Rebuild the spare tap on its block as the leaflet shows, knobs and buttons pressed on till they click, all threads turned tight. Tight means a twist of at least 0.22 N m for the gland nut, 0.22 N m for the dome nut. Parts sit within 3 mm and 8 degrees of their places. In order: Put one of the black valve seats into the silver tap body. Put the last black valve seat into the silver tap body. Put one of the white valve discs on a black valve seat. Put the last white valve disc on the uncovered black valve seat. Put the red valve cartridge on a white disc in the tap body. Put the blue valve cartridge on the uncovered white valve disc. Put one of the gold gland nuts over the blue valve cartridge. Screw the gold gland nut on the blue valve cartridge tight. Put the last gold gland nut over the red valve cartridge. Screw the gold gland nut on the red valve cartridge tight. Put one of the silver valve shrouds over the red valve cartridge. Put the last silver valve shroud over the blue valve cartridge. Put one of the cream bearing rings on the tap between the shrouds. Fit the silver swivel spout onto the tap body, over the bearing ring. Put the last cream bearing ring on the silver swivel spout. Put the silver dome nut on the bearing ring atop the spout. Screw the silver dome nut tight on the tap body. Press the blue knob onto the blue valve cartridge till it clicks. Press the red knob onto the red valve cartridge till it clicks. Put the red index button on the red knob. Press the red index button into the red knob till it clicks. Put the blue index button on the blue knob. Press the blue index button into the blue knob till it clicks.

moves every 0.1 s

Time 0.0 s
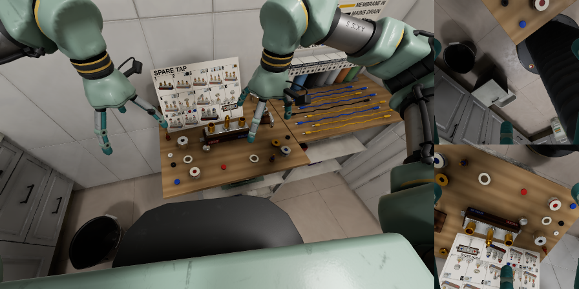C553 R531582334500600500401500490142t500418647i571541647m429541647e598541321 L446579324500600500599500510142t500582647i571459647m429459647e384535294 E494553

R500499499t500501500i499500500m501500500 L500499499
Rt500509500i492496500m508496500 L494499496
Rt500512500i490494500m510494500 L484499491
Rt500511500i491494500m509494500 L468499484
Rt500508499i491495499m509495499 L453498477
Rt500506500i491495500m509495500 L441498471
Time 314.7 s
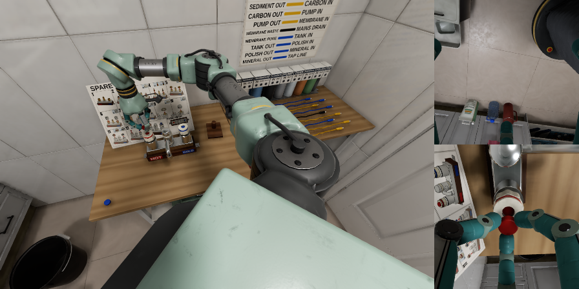C550 R428617370500600500469500405018t500485646i516509646m485509646e499559366 L382580193500600500554500584142t500582647i571459647m429459647e400541128 E443550

R500512500
R501516499
R501516499
R502513499
hold
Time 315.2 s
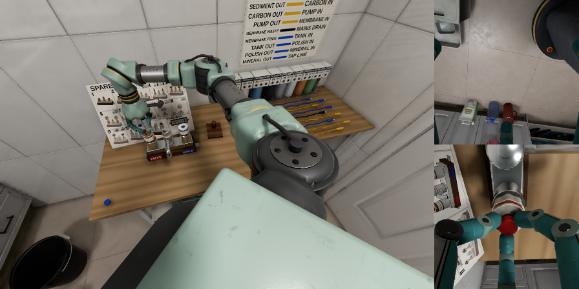C550 R428623370500600500469500405018t500485646i516509646m485508646e499562365 L382580193500600500554500584142t500582647i571459647m429459647e400541128 E443550

hold
R501500500
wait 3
Rt500502499i498499499m502499499
Rt500499500i499500500m500500501
Rt500498500i501501500m499501500
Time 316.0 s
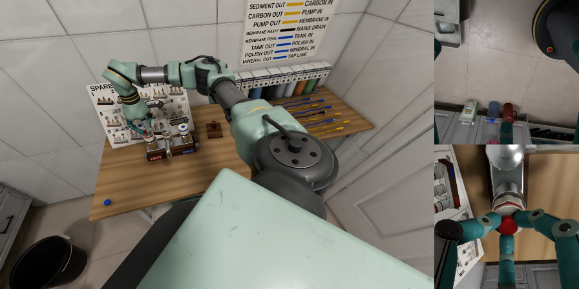C550 R428624370500600500469500405019t500484646i516509646m485509646e499563365 L382580193500600500554500584142t500582647i571459647m429459647e400541128 E443550

Rt500497500i502501500m498501500
Rt500497500i503502500m497502500
hold
Rt500497500i501501500
Ri499500500
Ri499499500
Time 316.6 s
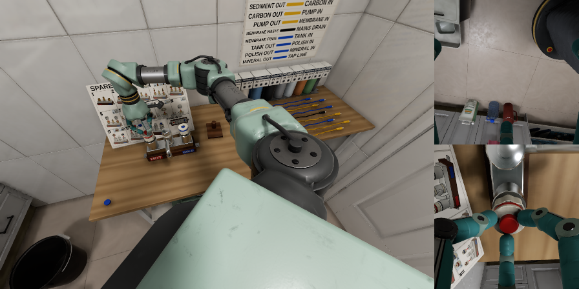C550 R428624370500600500469500405027t500479646i518511646m482511647e499563365 L382580193500600500554500584142t500582647i571459647m429459647e400541128 E443550

Rt500499500
hold
Ri501500500
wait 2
R502495500
R502492500t500503500i497499500m502499500
R502489499t500503499i497498499m504497498
R501489498t500502500i498499500m502499500
R501491497t500503499i497498499m504498498
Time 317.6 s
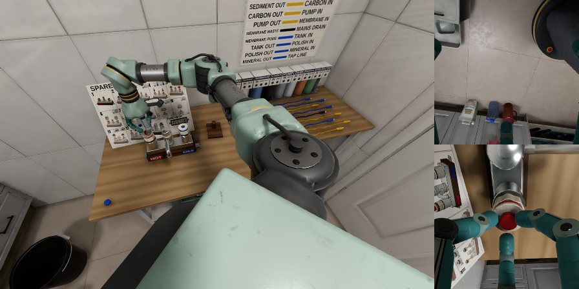C550 R428621370500600500469500405022t500481646i517510646m484509646e499562365 L382580193500600500554500584142t500582647i571459647m429459647e400541128 E443550

R501494498t500506498i493496497m508495497
Rt500501500i499500500m501499500
Rt500503499i496498498m504497498
Rt500501501i500500502m500500502
Rt500502501
Rt500502501i500500502m500500502
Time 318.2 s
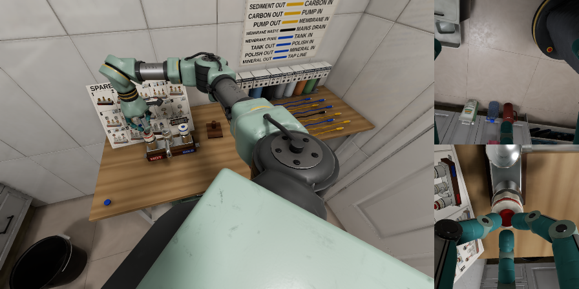C550 R428620370500600500469500405012t500486646i513508646m488507646e499561365 L382580193500600500554500584142t500582647i571459647m429459647e400541128 E443550

Rt500503501i497499501m503499501
Rt500504500i496498500m504498500
Rt500504500i496498500m504498500
Rt500505500i496497500m504497500
Rt500504500i496497500m504498500
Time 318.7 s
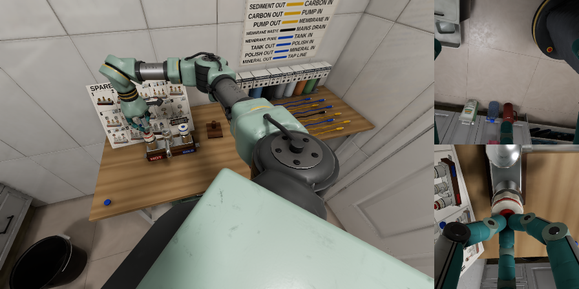C550 R428620370500600500469500405002t500491647i509505647m493504647e499561365 L382580193500600500554500584142t500582647i571459647m429459647e400541128 E443550

Rt500504500i496497500m504498500
Rm502499500
R501503500t500504498i495497497m506496497
R501507500t500505497i494497496m507496496
R501510500
R501510499t500505498
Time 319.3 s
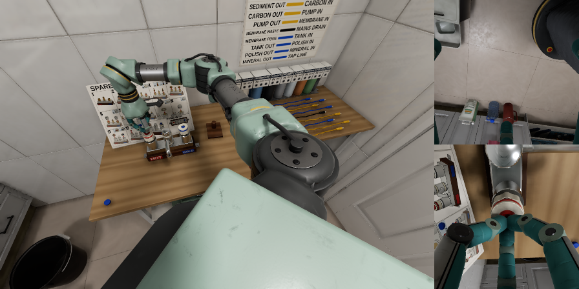C550 R428621370500600500469500405000t500493647i507504647m494504647e499562365 L382580193500600500554500584142t500582647i571459647m429459647e400541128 E443550

R502510500t500506497i492496496m508495495
R502509500t500510495i487493493m512492492
Rt500512494i485492491m515491491
hold
Rm515491491
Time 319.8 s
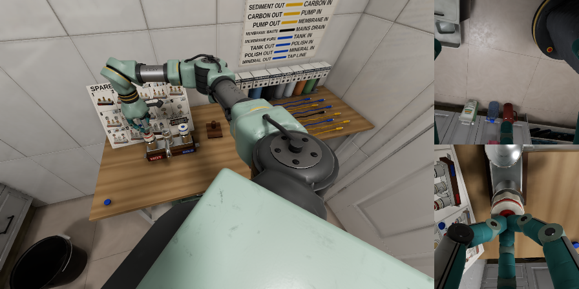C550 R427622370499600500469500405000t500493646i506503646m495503647e498562366 L382580194500600500554500584142t500582647i571459647m429459647e400541129 E443550

hold
R502507500
R502499499
R500491496
R493491483t500505496i492496494m507495494
R483495467t500492499i505504499m494503498
R475505452t500483500i514508500m485508500
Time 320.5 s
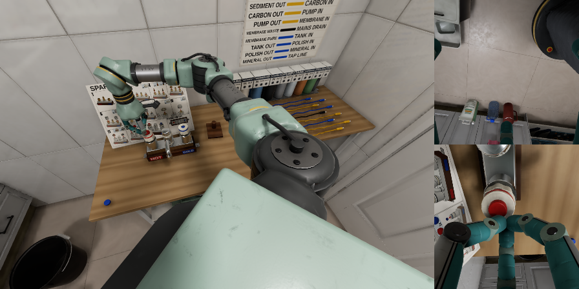C551 R425620364500600500469500405002t500490645i508504645m493504645e497561364 L382580193500600500554500584142t500582647i571459647m429459647e400541128 E443550

R471514443t500484501i514509501m485509501
R469521440
R468525439
R468527440
R468528440
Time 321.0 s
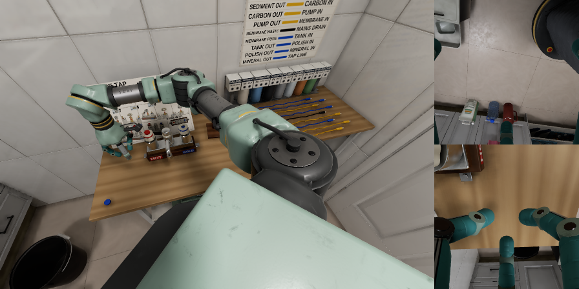C550 R412629342500600500469500405032t500476647i521512647m479512647e483567358 L382580193500600500554500584142t500582647i571459647m429459647e400541128 E443550

R468529440
R468529440
R469530442
R471530445
R474529451
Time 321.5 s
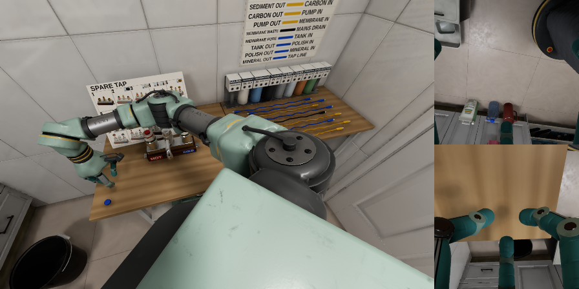C550 R400641320501600500469500405033t500476647i521512647m479512647e468576344 L382580193500600500554500584142t500582647i571459647m429459647e401541129 E443550

R478527457
R484524468
R489520477
R494514487
hold
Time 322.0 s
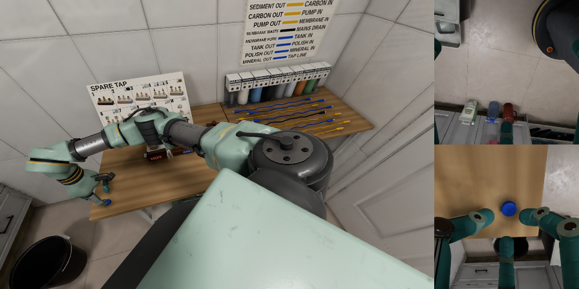C550 R394650310500600500469500405033t500476647i521512647m479512647e460582334 L383580194500600500554500584142t500582647i571459647m429459647e401541129 E443550

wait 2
R502499500
hold
R502500500
R502506499
R502513499
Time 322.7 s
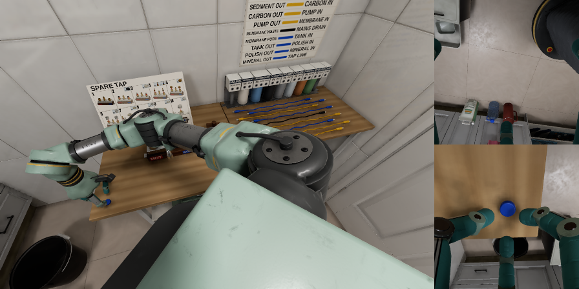C550 R394650309500600500469500405033t500476647i521512647m479512647e460583333 L382580194500600500554500584142t500582647i571459647m429459647e400541129 E443550

R502520499
R502522500
R502520500
R502517500
R502511499
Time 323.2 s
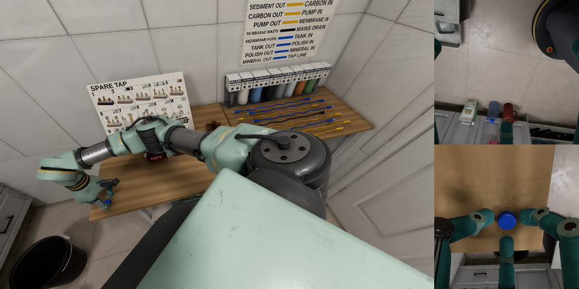C550 R394658309500600500469500405033t500476647i521512647m479512647e460587331 L382580194500600500554500584142t500582647i571459647m429459647e401541129 E443550

hold
hold
Rt500505500i496498500m504497500
Ri496497500m505497500
Rt500506500i496497500m505497500
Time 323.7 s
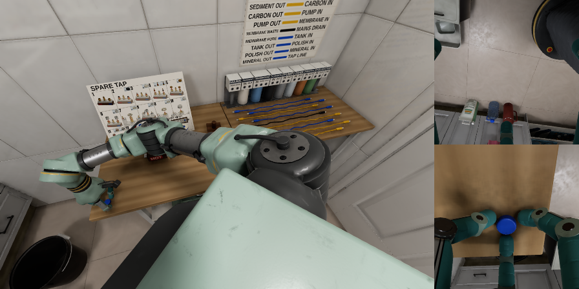C550 R394660309500600500469500405027t500479647i519511647m481511647e461588330 L382580194500600500554500584142t500582647i571459647m429459647e400541129 E443550

Rt500506500i496497500m505497500
Rt500505500i495497500m505497500
Rt500506500m505497500
Rt500503498i497498498m504498497
Rt500505497i494497496m507496496
